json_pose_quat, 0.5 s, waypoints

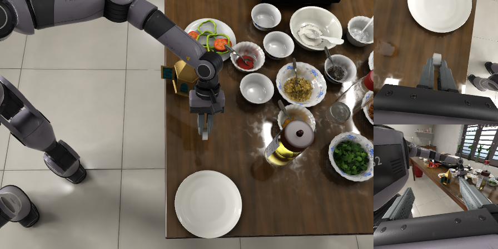R 374 -116 1137, -26 96 -7, 93 27 24, 94. L 514 502 859, 38 -36 -85, -71 -70 -2, 14. Camera 689 155 1825, -21 31 -93, 72 69 6
{"right": {"position": [0.374, -0.116, 1.137], "rotation": [0.488, -0.372, -0.629, -0.476], "gripper": 0.094}, "left": {"position": [0.514, 0.502, 0.859], "rotation": [0.094, 0.888, -0.373, 0.254], "gripper": 0.014}}

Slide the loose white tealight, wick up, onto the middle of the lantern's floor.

{"right": {"position": [0.373, -0.116, 1.138]}, "left": {"position": [0.496, 0.501, 0.869], "rotation": [0.021, 0.822, -0.396, 0.409], "gripper": 0.000}}
